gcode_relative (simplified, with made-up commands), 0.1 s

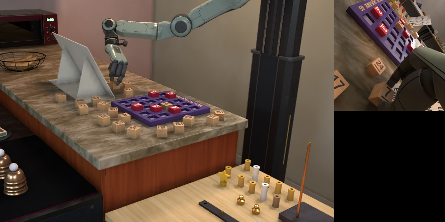R 636 -336 63, 26 -2 -97, 5 100 0, 17, tips 19 31 148, 20 82 149, 8 53 81, -13 49 72. Base. Camera 1623 1278 585, -59 -73 -33, -78 62 4

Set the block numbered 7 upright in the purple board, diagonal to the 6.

G91 G1 X0.0 Y0.0 Z0.0 A0.0 B0.0 C0.0 S2.3
